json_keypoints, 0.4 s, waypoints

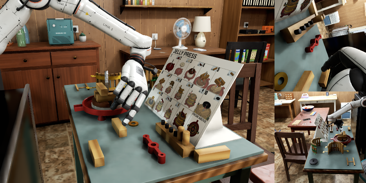R 520 -256 84, -59 7 -81, -10 -99 0, 83, tips 21 -5 176, 21 138 178, 9 62 106, -14 57 94, -30 56 84. Base. Camera 225 -959 414, 44 84 -31, 89 -46 0
{"arm": {"points": [590.2, -263.5, 180.9, 524.9, -204.3, 84.5, 514.1, -307.0, 84.0], "thumb": [21.2, -5.0, 176.5], "index": [21.4, 137.5, 177.9], "middle": [9.0, 61.6, 105.6], "ring": [-14.4, 57.3, 93.9], "little": [-30.1, 55.6, 84.3]}, "base": [0.0, 0.0, 0.000]}

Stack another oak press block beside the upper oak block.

{"arm": {"points": [588.4, -262.3, 141.0, 523.4, -203.5, 44.2, 512.8, -306.0, 43.8], "thumb": [21.3, -4.9, 176.5], "index": [21.4, 137.2, 177.9], "middle": [9.0, 61.6, 105.7], "ring": [-14.5, 57.4, 93.2], "little": [-29.7, 55.5, 84.4]}, "base": [0.1, 0.1, 0.000]}
